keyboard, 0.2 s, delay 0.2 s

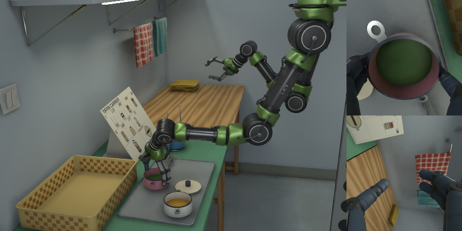R 177 426 1895, -88 23 41, -21 -97 10, 49, tips 0 -34 145, 12 33 146, -12 33 146. L -99 746 1354, 0 100 0, -69 0 72, 96, tips 0 56 146, 12 -56 147, -12 -57 147. Base. Camera 787, -1 33 94, 100 4 0

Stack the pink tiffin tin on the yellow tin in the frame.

L> d2 r43 w13 e1 x14
